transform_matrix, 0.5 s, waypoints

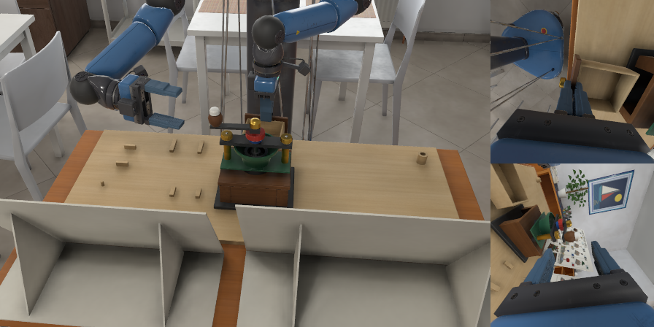R 500 -181 209, 26 97 -2, 0 2 100, 71. L 324 8 87, -1 1 -100, 99 -10 -1, 8. Base. Camera 1393 53 787, -78 -7 -63, -9 100 0
right matrix: -0.966 0.002 0.260 0.500 0.260 0.022 0.965 -0.181 -0.004 1.000 -0.022 0.209; gripper: 0.071
left matrix: 0.103 0.995 -0.006 0.324 0.995 -0.103 0.006 0.008 0.005 -0.007 -1.000 0.087; gripper: 0.008
base: 0.000 0.000 0.000

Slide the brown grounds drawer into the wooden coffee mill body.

right matrix: -0.966 0.001 0.259 0.500 0.259 0.022 0.966 -0.181 -0.005 1.000 -0.022 0.209
left matrix: 0.103 0.995 -0.001 0.335 0.995 -0.103 0.004 0.008 0.003 -0.002 -1.000 0.087; gripper: 0.000
